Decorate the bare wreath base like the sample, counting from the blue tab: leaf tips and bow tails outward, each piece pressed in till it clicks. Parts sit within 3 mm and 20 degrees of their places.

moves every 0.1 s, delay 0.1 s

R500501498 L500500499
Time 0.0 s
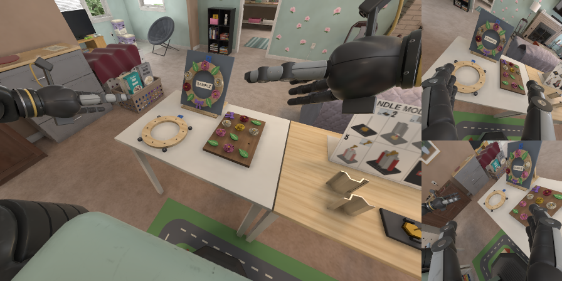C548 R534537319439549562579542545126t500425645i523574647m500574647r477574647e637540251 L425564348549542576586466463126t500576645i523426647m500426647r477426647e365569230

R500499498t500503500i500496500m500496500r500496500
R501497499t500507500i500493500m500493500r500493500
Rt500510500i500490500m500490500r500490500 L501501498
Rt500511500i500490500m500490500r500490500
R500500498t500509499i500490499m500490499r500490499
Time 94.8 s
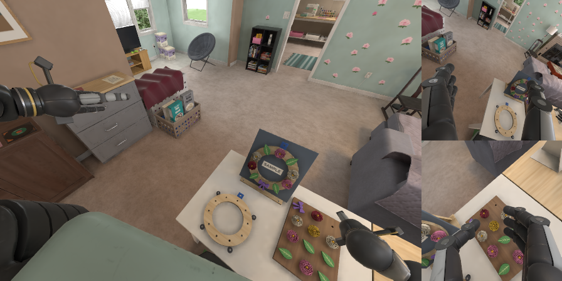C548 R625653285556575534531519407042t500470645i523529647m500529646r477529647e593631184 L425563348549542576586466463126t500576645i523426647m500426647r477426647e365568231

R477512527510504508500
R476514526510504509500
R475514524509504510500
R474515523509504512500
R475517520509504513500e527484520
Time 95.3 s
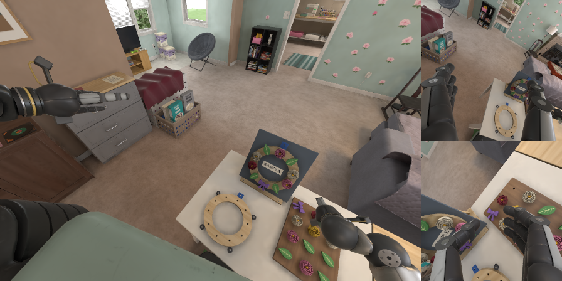C548 R613658298549577542520537409042t500469645i523529647m500529646r477529647e609625194 L425563348549542576586466463126t500576645i523426647m500426647r477426647e365568231

R478519515508505513500e532478521
R483520509506506513500e530478519
R487523502505507513500e525476517
R495524495503509513500e525473514
R502525489501511513500e524471512
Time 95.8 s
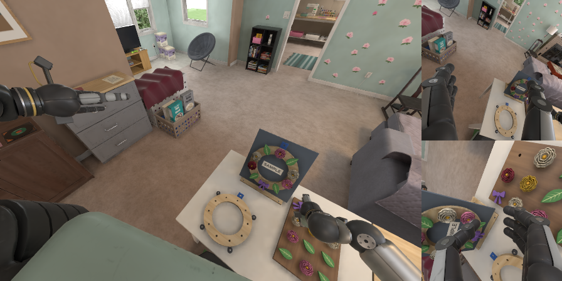C548 R602669305535581547497551414042t500469645i523529647m500529646r477529647e625614205 L425563348549542576586466463126t500576645i523426647m500426647r477426647e365568231

R509524484500513513500e522469509
R515523480499515512500e522468508
R519521476498516512500e519467505
R522519474497518512500e517467503
R524516471497519511500e515467501
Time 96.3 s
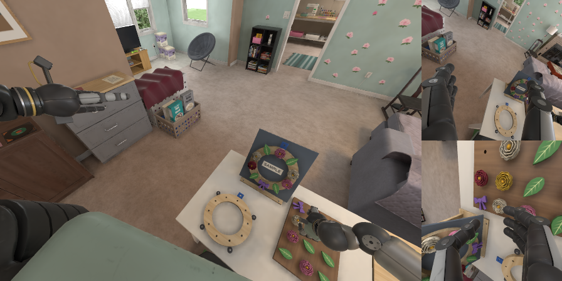C548 R608681296527589538462546419042t500469645i523529647m500529646r477529647e636597210 L425563348549542576586466463126t500576645i523426647m500426647r477426647e365569231

R525513470497519510500e513469497
R524511470496519510500e510473496
R523508470496519509500e508475495
R522507471497519507500e506477494
R520505472497518506500e505479493 L500501499
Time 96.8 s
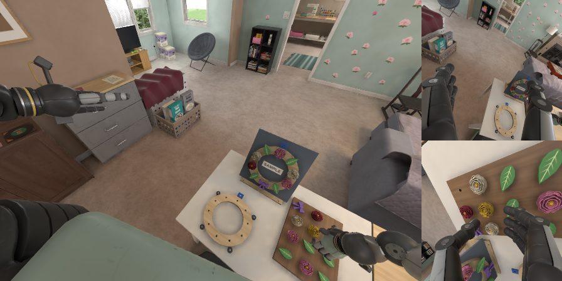C548 R621687280522595523429532437042t500469645i523529647m500529646r477529647e642582208 L425563348549542576586466463126t500576645i523426647m500426647r477426647e365568231

R517504475497516506500e503483494
R513503478498514505500e503485492
R510502482498512503500
R508502486499509503500
R505502490499506502500
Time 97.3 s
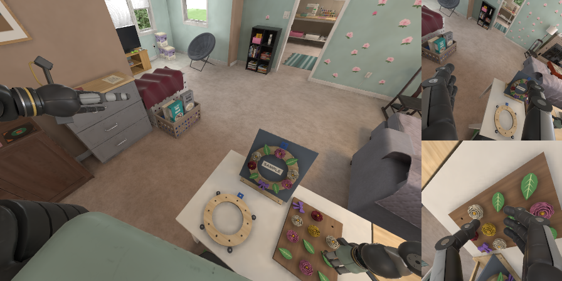C548 R629688269518597514412523458042t500469645i523529647m500529646r477529647e644574205 L425563348549542576586466463126t500576645i523426647m500426647r477426647e365569231

R502501494
hold
R500501499500500500500
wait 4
R500499499
hold
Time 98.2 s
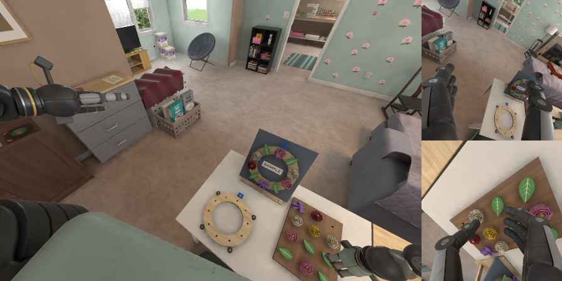C548 R630689267518598513410521461042t500469645i523529647m500529646r477529647e644573203 L425563348549542576586466463126t500576645i523426647m500426647r477426647e365568231

hold
hold
R500506499498500502500
R500512499496500505500
R501516500495501507500
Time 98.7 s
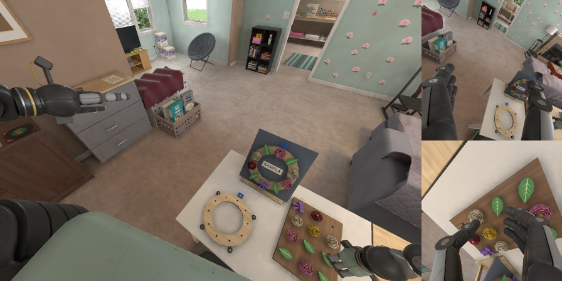C548 R630689266517598511410520461042t500469645i523529647m500529646r477529647e644573204 L425563348549542576586466463126t500576645i523426647m500426647r477426647e365569231

R501518500495501508500
R501517500495500508500
R500515499495500507500
R500511500497500505500
R500507499498500503500
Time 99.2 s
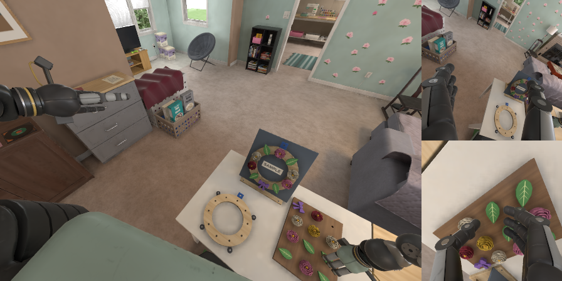C548 R630698266503600502408504460042t500469645i523529647m500529646r477529647e643578210 L425563348549542576586466463126t500576645i523426647m500426647r477426647e365568231

R500504499
R500503499
R500502499500500500500
hold
hold
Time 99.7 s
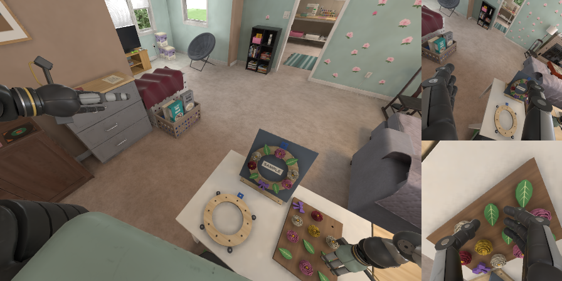C548 R630700266500600500408500460042t500469645i523529647m500529646r477529647e643580211 L425563348549542576586466463126t500576645i523426647m500426647r477426647e365569231

R500509500e500501505
R500518500e499505508
R500519500
R500515499
R500511499
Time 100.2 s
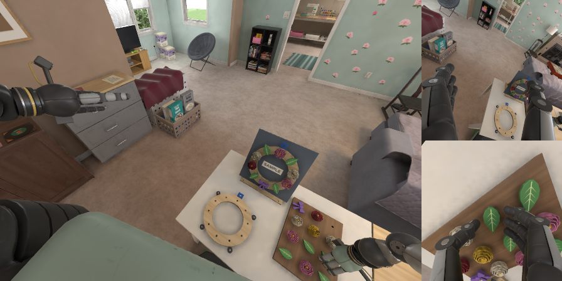C548 R630706267500600500408500460042t500469645i523529647m500529646r477529647e643582214 L425563348549542576586466463126t500576645i523426647m500426647r477426647e365568231

R499508499
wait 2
R500501499
hold
Rt500502500i500498500m500499500r500498500
Rt500505500i500495500m500495500r500495500
Ri500495500r500495500
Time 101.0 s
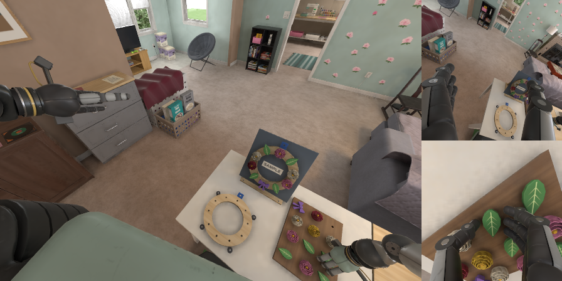C548 R630708267500600500408500460042t500470645i523529647m500529646r477529647e642584215 L425563348549542576586466463126t500576645i523426647m500426647r477426647e365568231

Rt500505500i500495500m500495500r500495500
Rt500505500i500495500m500495500r500495500
Rt500505500i500495500m500495500r500495500
Rt500500499i500495500m500501500r500495500
Rt500499500i500494500m500501500r500495500
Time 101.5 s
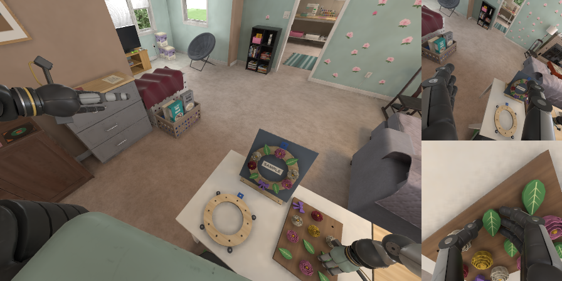C548 R630708267500600500408500460031t500475645i523522647m500524647r477522647e642584215 L425563348549542576586466463126t500576645i523426647m500426647r477426647e365569231

Ri500494500r500495500
Ri500494500r500495500
Ri500499500r500495500
Rr500497500
Rt500514496i500493497m500493498r500494498
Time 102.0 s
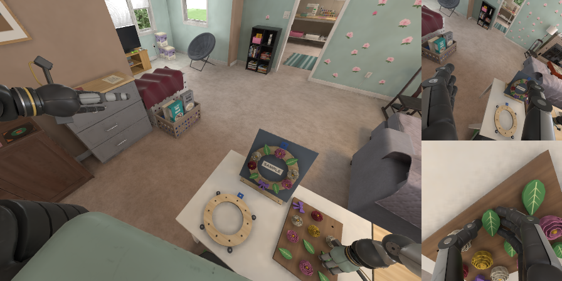C548 R630708267500600500408500460033t500474645i523516647m500525647r477516647e642584215 L425563348549542576586466463126t500576645i523426647m500426647r477426647e365569231

Rt500525490i500486494m500487496r500489495
Rt500525490i500486495m500487496r500488495
Ri500486495r500487494
Ri500487496r500487495
R500499500
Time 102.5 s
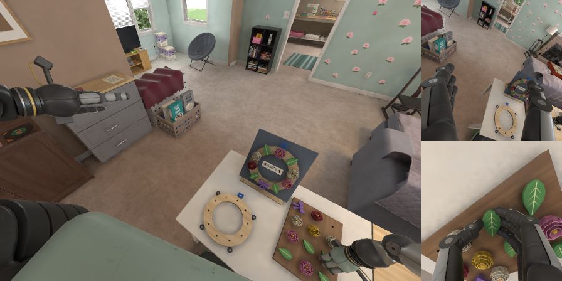C548 R630708267500600500408500460028t500477644i523514646m500523646r477515647e642584215 L425563348549542576586466463126t500576645i523426647m500426647r477426647e365568231

R500498500m500487497
R500497499
R500496499
hold
hold
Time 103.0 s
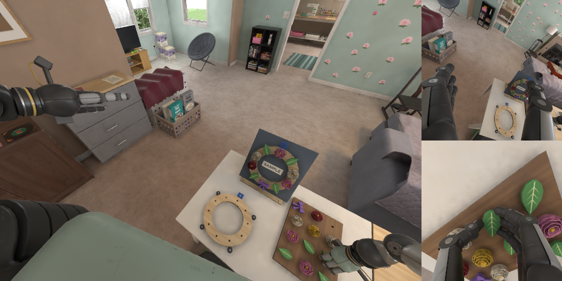C548 R630707267500600500408500460028t500477644i523513646m500523647r477515647e642583215 L425563348549542576586466463126t500576645i523426647m500426647r477426647e365568231

hold
R499500499
hold
R500499499
R500499499
